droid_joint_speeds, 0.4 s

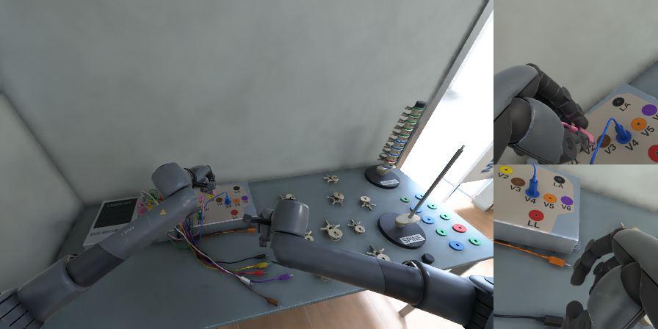R joints 38 46 -63 121 27 -76 89, 505 -33 108, -12 23 -96, 98 -10 -15, 7, tips 17 30 108, 25 64 109, 6 44 74, -13 40 67. L joints 28 44 -37 111 21 -62 58, 636 140 180, 20 -19 -96, -98 0 -20, 1, tips 17 -39 122, 25 -58 124, 6 -56 124, -14 -42 56. Torso joints 620. Base. Camera 137 2 668, 80 2 -61, 3 -100 0

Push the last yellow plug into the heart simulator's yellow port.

[-0.01, -0.07, -0.39, 0.03, -0.58, -0.35, 0.20, 0.92, 0.000, 0.000, 0.000, 0.000, 0.000, 0.000, 0.000, 0.000, 0.000, 0.000, 0.000, 0.000, 0.40, -0.09, -0.17, -0.68, 0.16, -0.07, -0.34, 1.00, 0.000, 0.000, 0.000, 0.000, 0.000, 0.000, 0.000, 0.000, 0.000, 0.000, 0.000, 0.000, 0.001, 0.000, 0.000, 0.000]
